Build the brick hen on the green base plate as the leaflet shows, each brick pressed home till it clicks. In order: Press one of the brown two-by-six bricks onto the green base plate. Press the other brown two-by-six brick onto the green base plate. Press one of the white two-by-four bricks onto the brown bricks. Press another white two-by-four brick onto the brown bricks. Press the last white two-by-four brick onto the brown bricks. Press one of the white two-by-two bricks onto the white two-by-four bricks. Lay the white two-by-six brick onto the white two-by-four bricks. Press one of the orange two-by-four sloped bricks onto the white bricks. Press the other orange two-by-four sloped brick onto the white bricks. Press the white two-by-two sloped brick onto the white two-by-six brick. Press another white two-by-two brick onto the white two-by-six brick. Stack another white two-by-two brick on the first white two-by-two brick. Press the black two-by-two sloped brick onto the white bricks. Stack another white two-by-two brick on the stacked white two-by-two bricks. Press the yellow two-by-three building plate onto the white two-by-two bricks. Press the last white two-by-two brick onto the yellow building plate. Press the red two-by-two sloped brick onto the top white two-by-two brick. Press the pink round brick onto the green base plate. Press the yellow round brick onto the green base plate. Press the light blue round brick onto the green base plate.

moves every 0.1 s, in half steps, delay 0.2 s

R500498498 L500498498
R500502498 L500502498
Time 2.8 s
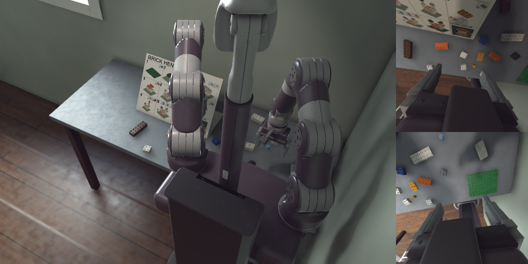C549 R573754451500600500588500453094e576635419 L497754506500600501588500452094e497638468

R501512496e500514500 L500512498e500514500
R501528496e500530498 L501526496e500528498
R500540498e500542500 L501538496e500542498
R500548498e501548504 L502548498e501548504
R500552498e501550506 L502552498e501550506
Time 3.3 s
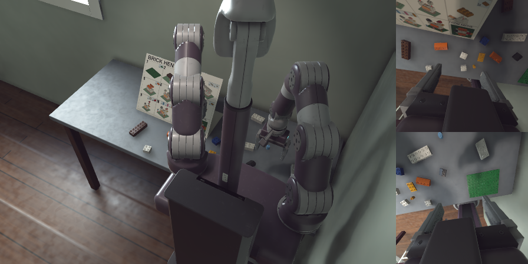C549 R573759451500600500588500453094e576638419 L497758506500600501588500453094e496641468

R502548498e501548504 L500546498e500548502
R502544498e500546502 L500544498e500546500
R501544496e500546500 L501542496e500544500
R501542496e500544498 L501540496e500544500
R500542498e500544500 L500540498e500544500
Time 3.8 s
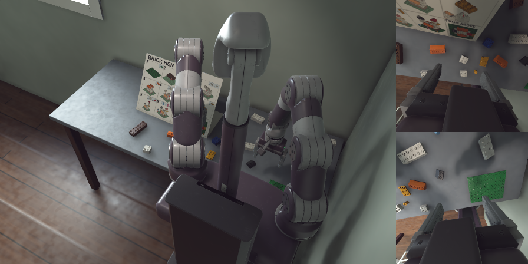C549 R573770451500600500588500453094e576651420 L497770506500600501588500453094e497653469

R500542498e500544500 L500542498e500544500
R500542498e500544500 L500544498e500546502
R500542498e500544500 L500542498e500544500
R500538498e500542498 L500536498e500542498
R501528496e502534492 L500528498e500534492
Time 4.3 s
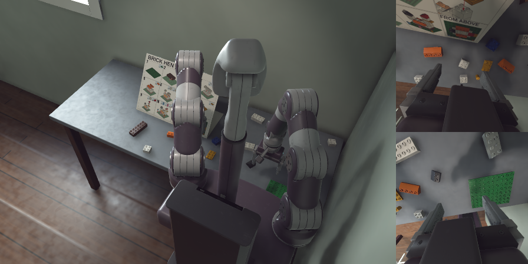C549 R573783451500600500588500453094e576662420 L497783506500600501588500453094e497665469

R501514496e501520494 L501514496
R500504498
hold
hold
hold
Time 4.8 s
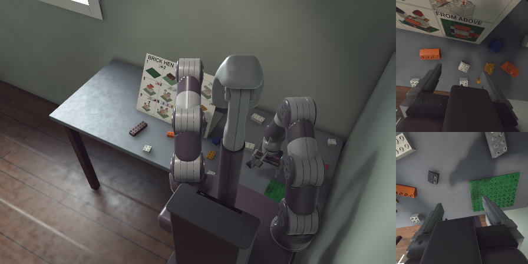C549 R573788451500600500588500453094e576669419 L497788506500600501588500453094e497672467

hold
B502503503
B505510511
B511521522
B516532532
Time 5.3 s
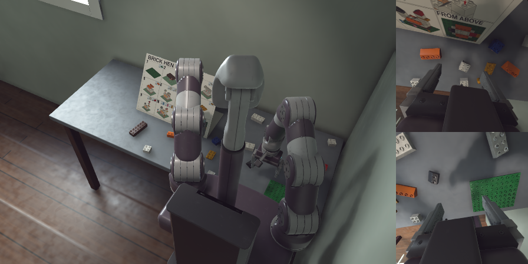C549 R573788452500600500588500453094e575669420 L497788506500600501588500453094e496672468

B520541542
B523549550
B526555557
B528559561
B529562564
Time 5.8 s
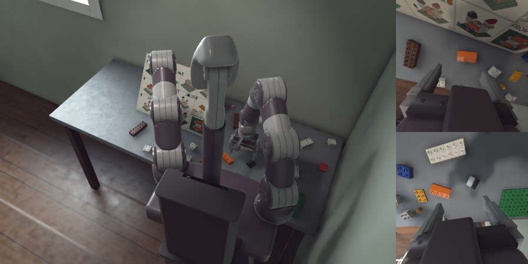C549 R548789475500600500594500466094e558669440 L465788518500600501594500466094e473672479

B529562563
B528560561
B527556558
B524550551
L505496497 B521543544
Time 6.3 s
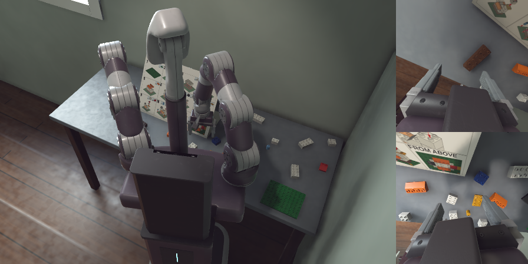C549 R502789503500600499599500488094e521669472 L412788526500600501599500488094e429672490

B516534535
B511523524
B506512513
hold
hold
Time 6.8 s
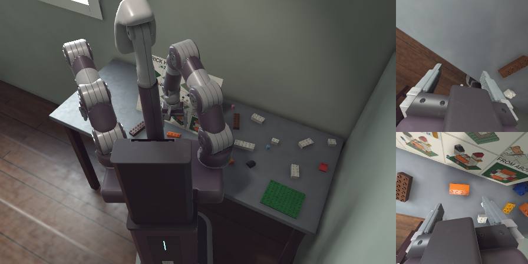C549 R474789514500600500600500501094e493669487 L381788526500600501600500501094e400672492

hold
hold
hold
hold
hold
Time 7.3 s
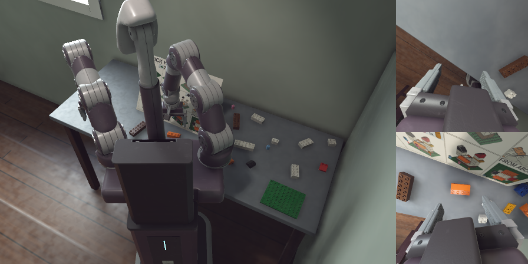C549 R474789515500600500600500501094e492669488 L381788525500600501600500501094e399672492

R498498500500502500460
R474500507500512500500
R450502516502524500500
R430506524502532500500
R423506527502536500500
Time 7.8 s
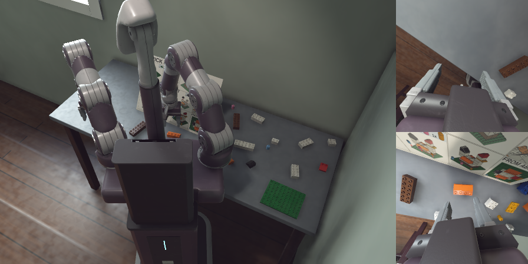C549 R470789516500600500600500496054e490670488 L381788525500600501600500501094e399672492

R421508526500536502500
R419508526500538502500
R419512526502538502500
R421514526502536502500
R421516526502536502500
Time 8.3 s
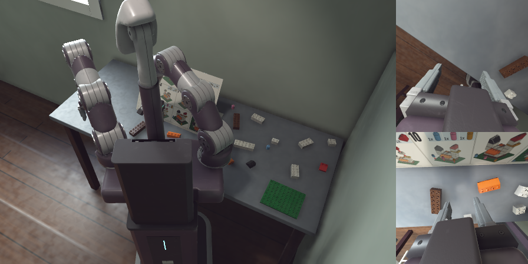C549 R449791523501600500593499463054e479678490 L381788525500600501600500501094e399672492

R423520527502536502500
R436526521502528502500
R454530515502520502500
R476522507
hold
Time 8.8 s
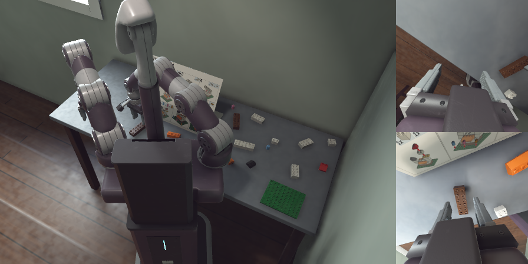C549 R432796529501600500580499439054e469692493 L381788525500600501600500501094e399672492

hold
hold
R502498498500500500500
hold
R500508492
R497522475
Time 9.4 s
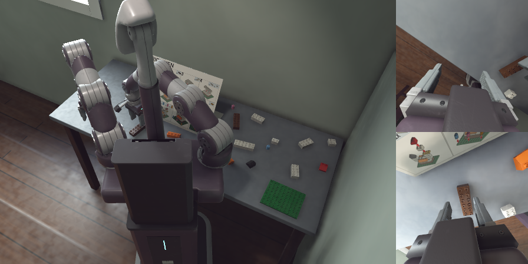C549 R428799530500600500577500436054e467696494 L381788525500600501600500501094e399672492

R498532471
R499532484
R501526494
R502520498
R502512498
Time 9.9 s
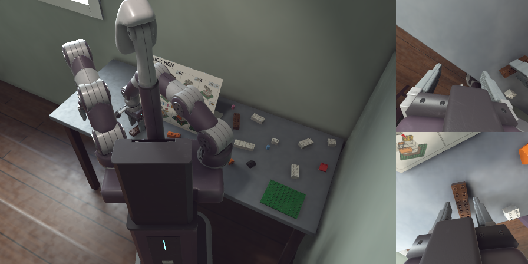C549 R428806526501600500577500436054e465698493 L381788525500600501600500501094e399672492

R500506498
R500502498
hold
hold
R502498498500500500460
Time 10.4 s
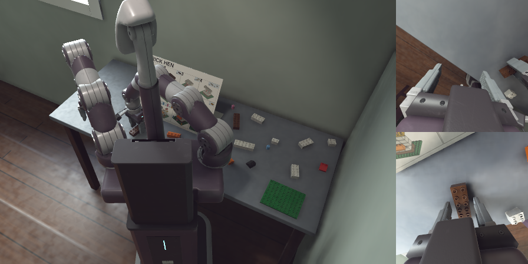C549 R428809526500600500577500436054e464701494 L381788525500600501600500501094e399672492

R502498498500500500460
R502498498500500500461
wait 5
R503496496
hold
hold
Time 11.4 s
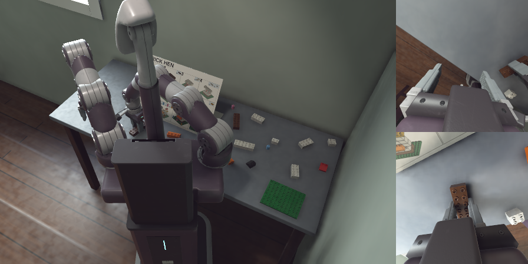C549 R428809526500600500577500436030e464701494 L381788525500600501600500501094e399672492

hold
R508470500
R520442500500498500500
R546426504500490500500
R573426505500482500500
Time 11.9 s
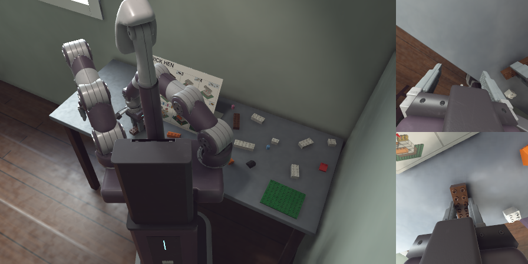C549 R429805526500600500577500436030e465699493 L381788526500600501600500501094e399672492

R589430506500478500500
R594434508498476498500
R596436508498476498500
R596436508498476498500
R596434508498476498500
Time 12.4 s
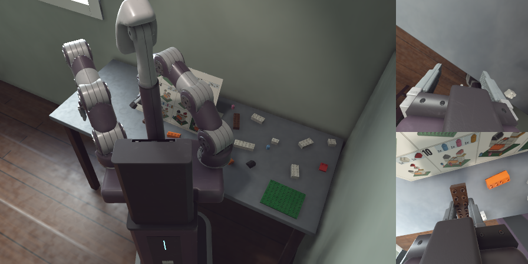C549 R448787528499600500587501450030e478680492 L381788525500600501600500501094e399672492

R596434508500476498500
R596436508500476498500
R596436508498476498500
R597436506498476498500
R597438504500476498500
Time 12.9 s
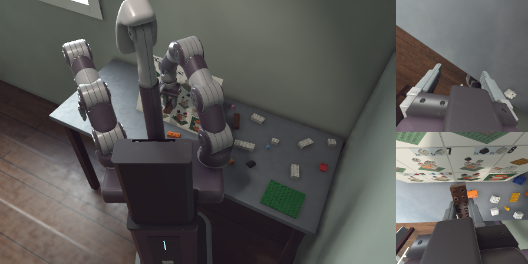C549 R472770531499600501595501470030e495665487 L381788525500600501600500501094e399672492

R601444497501476496500
R604450489499476496500
R607462477498476498500
R607474467498476498500
R606484455500476498500
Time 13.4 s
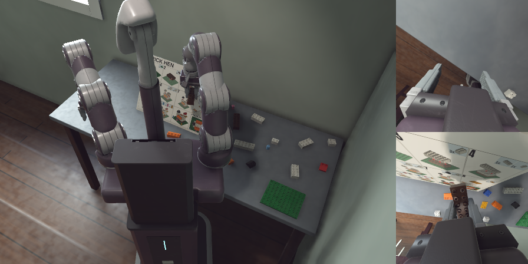C549 R495757531499600501599501489030e510656479 L381788525500600501600500501094e399672492

R603492448500476498500
R602498442498476498500 L500498498
R602498442498476498500
R602498444498476498500
R600498443499476496500
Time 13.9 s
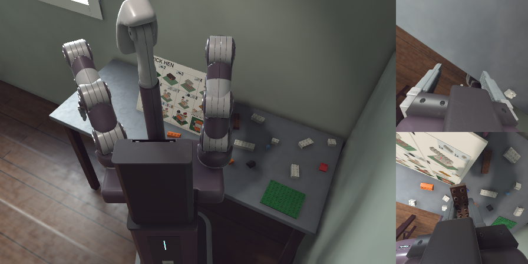C549 R524754519499600501599501513030e521651467 L381788525500600501600500501094e399672492

R600500441499476496500
R600502441498476498500
R599504439498476498500
R596510434498476498500
R587522426499476496500
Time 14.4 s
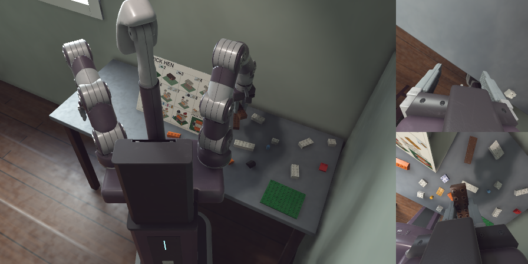C549 R550754505498600501594501534030e527649459 L381788525500600501600500501094e399672492

R578532420497476495500
R564542417496476497500
R555550413498476498500
R547558412498476498500
R543560411498476498500
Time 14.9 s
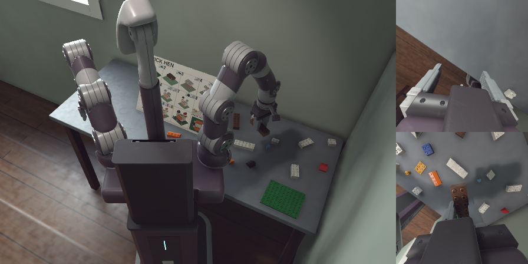C549 R570762486499600501585501553030e535651457 L381788525500600501600500501094e399672492

R541560411498476498500
R543560411498476498500
R543560411498476498500
R541560411498476498500
R541560411496476497500e574544460
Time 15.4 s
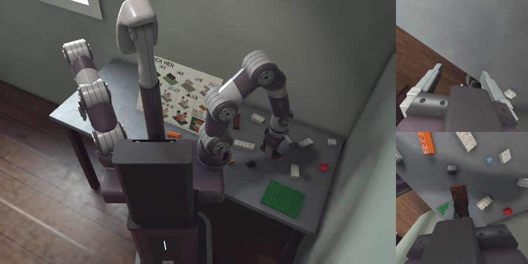C549 R581777464499600501571500570030e550657454 L381788525500600501600500501094e399672492

R541562411496476497500e571548454
R540560414498476498500e563550452
R537560420498478498500e556552446
R530554435498482498500
R520548453498488500500
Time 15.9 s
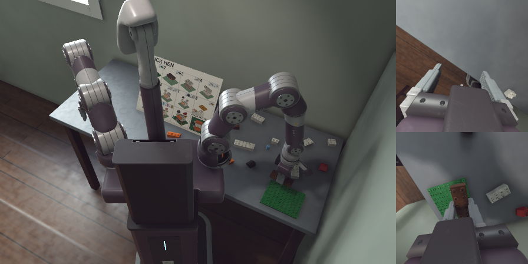C549 R592793442499600501555500583030e569669443 L381788525500600501600500501094e399672492

R510530473
hold
hold
hold
R500500500
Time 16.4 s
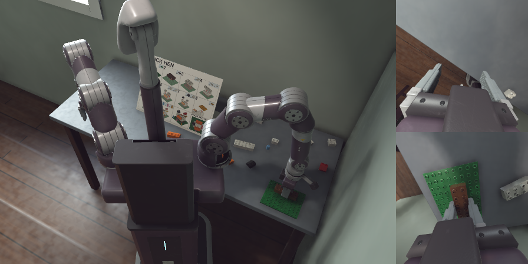C549 R596802434499600500549500587030e576677436 L381788525500600501600500501094e399672492

hold
R502506502500498500500
R501512504500496498500
R502514502
R502512500
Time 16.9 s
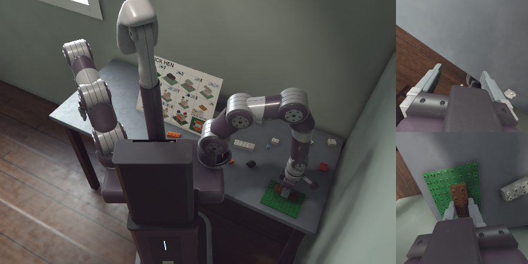C549 R596803434499600500548500588030e577678436 L381788525500600501600500501094e399672492

R500512498
R500508498
R500504500
R499500504
R497500504
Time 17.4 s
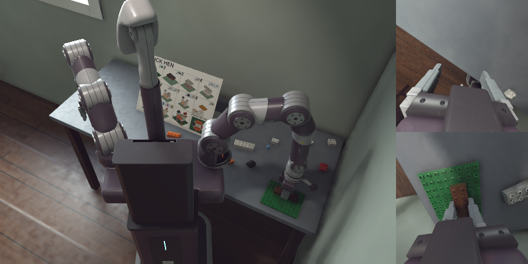C549 R597806435500600500548500588030e579681436 L381788525500600501600500501094e399672492

R496500499
hold
R499500496
hold
R502500498
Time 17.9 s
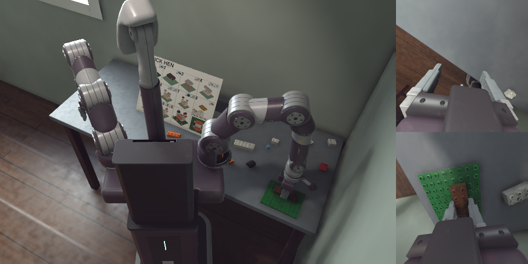C549 R596806435500600500548500588030e579681436 L381788525500600501600500501094e399672492

R502508500
R500516500
R500522500
R500528500
R500528500
